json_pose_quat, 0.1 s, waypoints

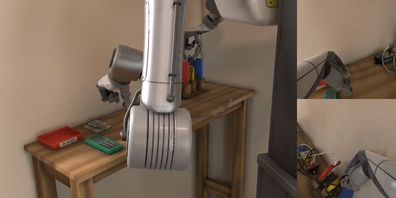R 782 -32 159, 7 10 -99, 55 82 12, 10, tips 15 32 134, 17 68 135, 7 48 81, -11 44 71. L 421 304 106, 34 -23 -91, -81 -56 -16, 10, tips 17 -32 122, 18 -70 124, 7 -47 80, -11 -43 71. Base. Camera -573 415 449, 93 -18 -31, -21 -98 -4
{"right": {"position": [0.782, -0.032, 0.159], "rotation": [0.017, 0.291, 0.955, 0.056], "gripper": 0.010, "thumb": [0.015, 0.032, 0.134], "index": [0.017, 0.068, 0.135], "middle": [0.007, 0.048, 0.081], "ring": [-0.011, 0.044, 0.071]}, "left": {"position": [0.421, 0.304, 0.106], "rotation": [0.019, 0.858, -0.468, 0.210], "gripper": 0.010, "thumb": [0.017, -0.032, 0.122], "index": [0.018, -0.070, 0.124], "middle": [0.007, -0.047, 0.080], "ring": [-0.011, -0.043, 0.071]}, "base": [0.000, 0.000, 0.000]}

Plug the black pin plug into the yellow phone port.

{"right": {"rotation": [0.018, 0.299, 0.953, 0.051], "gripper": 0.008, "thumb": [0.016, 0.034, 0.134], "index": [0.017, 0.068, 0.136], "ring": [-0.011, 0.044, 0.072]}, "left": {"rotation": [0.026, 0.858, -0.467, 0.214], "thumb": [0.017, -0.031, 0.122], "index": [0.018, -0.069, 0.124], "ring": [-0.011, -0.043, 0.072]}, "base": [0.000, 0.000, 0.001]}
